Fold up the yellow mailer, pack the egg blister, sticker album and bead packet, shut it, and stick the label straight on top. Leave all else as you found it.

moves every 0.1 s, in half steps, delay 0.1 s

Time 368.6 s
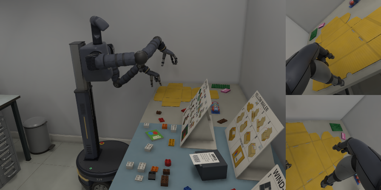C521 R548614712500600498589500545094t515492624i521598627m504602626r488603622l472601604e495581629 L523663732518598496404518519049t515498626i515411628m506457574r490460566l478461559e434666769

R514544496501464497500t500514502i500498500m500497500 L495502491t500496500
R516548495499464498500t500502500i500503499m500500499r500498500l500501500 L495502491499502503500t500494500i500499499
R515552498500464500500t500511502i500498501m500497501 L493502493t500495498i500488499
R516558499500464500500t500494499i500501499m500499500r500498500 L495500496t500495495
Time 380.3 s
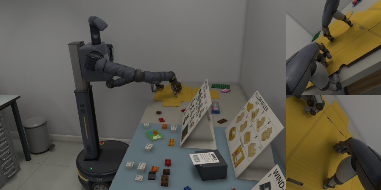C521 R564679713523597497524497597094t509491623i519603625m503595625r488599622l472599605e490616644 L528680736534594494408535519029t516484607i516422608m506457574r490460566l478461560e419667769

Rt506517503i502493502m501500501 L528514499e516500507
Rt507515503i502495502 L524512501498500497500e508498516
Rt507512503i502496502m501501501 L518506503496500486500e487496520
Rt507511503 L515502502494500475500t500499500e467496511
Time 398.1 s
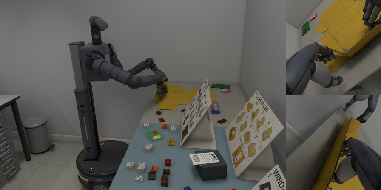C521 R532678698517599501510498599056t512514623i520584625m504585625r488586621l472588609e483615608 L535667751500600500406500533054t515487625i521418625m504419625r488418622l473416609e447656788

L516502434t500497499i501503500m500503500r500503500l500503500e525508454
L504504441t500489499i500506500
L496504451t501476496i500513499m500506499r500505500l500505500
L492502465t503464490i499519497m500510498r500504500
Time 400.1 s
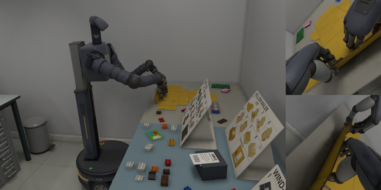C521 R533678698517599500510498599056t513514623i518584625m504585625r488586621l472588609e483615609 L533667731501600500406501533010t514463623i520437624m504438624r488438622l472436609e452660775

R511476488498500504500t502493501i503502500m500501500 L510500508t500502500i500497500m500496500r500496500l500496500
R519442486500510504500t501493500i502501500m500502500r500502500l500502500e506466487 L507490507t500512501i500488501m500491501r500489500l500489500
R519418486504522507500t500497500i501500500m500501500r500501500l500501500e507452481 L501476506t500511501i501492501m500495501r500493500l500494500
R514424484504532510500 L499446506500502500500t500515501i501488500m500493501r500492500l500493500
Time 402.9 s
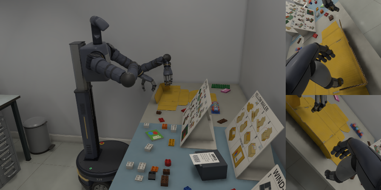C521 R505652672500600500600500510047t515516624i521577625m504578625r488578622l472581609e474605589 L543659721505600500510500600062t515492624i521415625m504415625r488414622l472412609e481638775

L480586498497504488500e451546504
L485578502498500489500
L489564502499500491500
R500500500 L491550501500500493500
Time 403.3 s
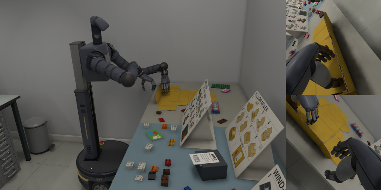C521 R505652672500600500600500510047t515516624i521577625m504578625r488578622l472581609e474605589 L540676721513599498513501599062t515492624i521415625m504415625r488414622l472412609e472647776

L494538501
L495542503
L498542504502500503500t502498500i501498501
Li502497501
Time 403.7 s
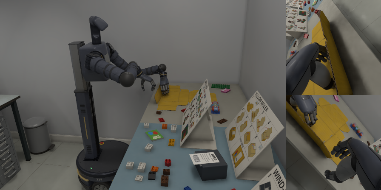C521 R504651672501600500600499510047t515516624i521577625m504578625r488578622l472581609e474605589 L539678720517598497513501599063t513494624i519417624m504415625r488414622l472412609e469649776

Lt503497500
Lt503496501i503496502
Lt504496501
R508502502 Lt504495501i503495501
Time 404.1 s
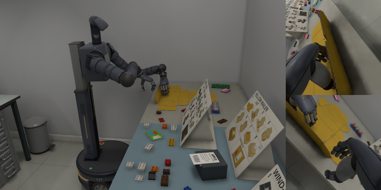C521 R504651672501600500600499510047t515516624i521577625m504578625r488578622l472581609e474605589 L539678720517598496513502599063t513494624i520417625m504415625r488414622l472412609e469649777

R512504500 L498542504i503495501
R512504500 Lt504495501
Li503495501
Lt505495501i504495500
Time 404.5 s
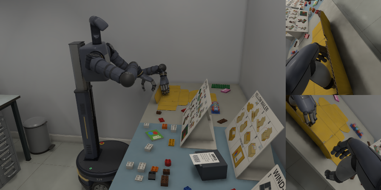C521 R505652672501600500600499510047t515516624i521577625m504578625r488578622l472581609e474605589 L539678720517598496513502599062t514492624i520416626m504415625r488414622l472412609e469649777

hold
R507506500501502502500 Li504494500
R504518500501512502500
R501534497500522500500
R503556498498518501500e504526514
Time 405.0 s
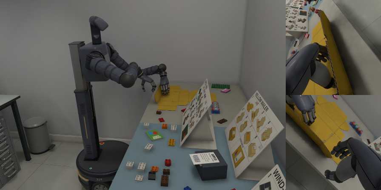C521 R505654672500600500600500504047t515516624i521577625m504578625r488578622l472581609e475606589 L539678721518598496513501599062t514492625i521415625m504415625r488414622l472412609e469649777

R513572499498510501500t500499500i500501500r500501500 Lt505496500
R536558494500504500500
R555536490t500497500i500503500m500503500r500503500l500503500 Li503494500
R566518492i500505500
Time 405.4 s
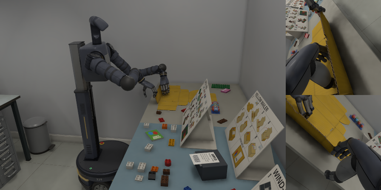C521 R509664671502600500600498497046t515515624i521575625m504577624r488579621l472581609e474612592 L539678721518598496513502599062t514492624i521415625m504415625r488414622l472412609e469649777

R568524500i500508500m500505501
R566514520t500498500i500507500m501504501r500502500l500502500e524492527
R560502536t500499500i501505500m500500501r500501500l500500499 Lt506495501
R548500550m500499500r499500500l500499500 Lt505495501
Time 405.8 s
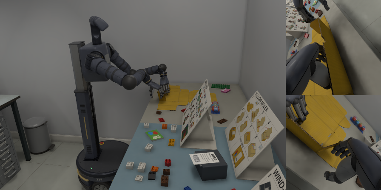C521 R521667673501600500600499497055t515513624i521582625m504582625r488582621l472584609e477611594 L539678721517598496513501599062t515492624i521415625m504415625r488414622l472412609e469649777

R534502559t500503500i501498500m500497500r500497500l500498500 Li503494501
R522502555t501506500i500498500m500499499l500497500
R512502546t501518498i500491500m500496499r500495500l500496500
R505502535t502530493i499485498m500492498r500496500l500496500
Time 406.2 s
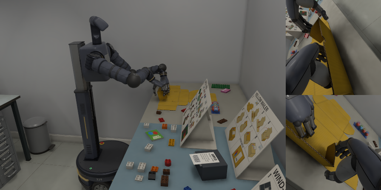C521 R527667684500600500600500497049t515516624i521581625m504580625r488580622l472581609e483612605 L539678721517598496513501599062t515492625i521415626m504415625r488414622l472412609e469649777

R502502527t503534489i500480496m500489498r500495500l500496500
R503502520t503530488i500480495m500489498r500495500l500495500
R505502516t504527488i500485496m500492498 Li503493500
R508500514t504524489i500488497m500490498r500495500l500495500 Lt505496500
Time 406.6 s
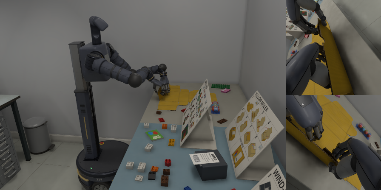C521 R526667690500600500600500497010t515540619i521561622m504568623r487573622l472576609e485614611 L540678721517598496513501599062t515492625i521415626m504415625r488414622l472412609e469649777

R510498513t505521491m500492499r500492500l500492500
R508498514t506519492i500491498r500492500l500492500
R509500515t506520491i500490497m500497500r500493500l500493500e506492510
R508500516t506519492m500499501 Li503492499
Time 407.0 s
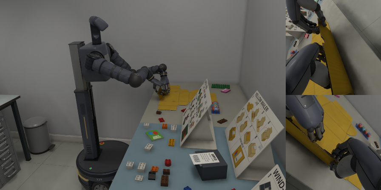C521 R526667690500600499600500496004t513541620i521561623m504559621r487565622l472567609e485614612 L540678720517599496513502599062t515492624i521415626m504415625r488414622l472412609e470649777

R508500516t507522490i500487496m500497500r500496500l500496500
R508500516t508529484i499483494m500495499
R508502516t507525488i499486496m500496499r500499500l500499500
R508502514t503510496i500495498m500500499r500501500l500501500
